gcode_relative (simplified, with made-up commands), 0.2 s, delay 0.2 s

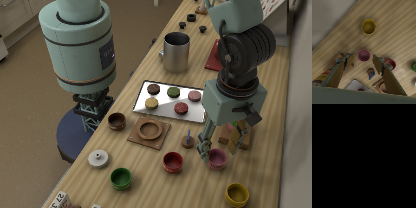R 706 -424 64, 0 0 -100, -77 -64 0, 76. Camera 702 -941 734, -24 66 -71, 94 34 1

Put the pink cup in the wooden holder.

G91 G1 X0.6 Y0.6 Z-6.2 A0.0 B0.0 C0.0 S67.0
